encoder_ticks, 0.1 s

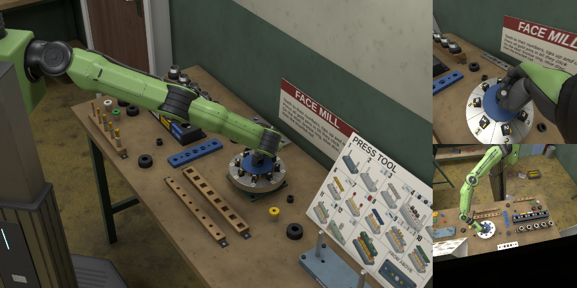R joints -47 78 37 55 113, 233 -701 909, 18 37 -91, 90 -44 -1, 28, tips 11 27 124, 26 69 126, 6 70 125, -10 44 56. Torso joints 753. Base. Camera -1148 -848 2063, 77 16 -62, 20 -98 -1
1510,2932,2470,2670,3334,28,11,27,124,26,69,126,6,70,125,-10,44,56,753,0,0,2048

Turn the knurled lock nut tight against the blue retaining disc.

1507,2934,2470,2668,3320,24,10,26,124,26,70,126,6,71,125,-10,44,56,752,0,0,2048
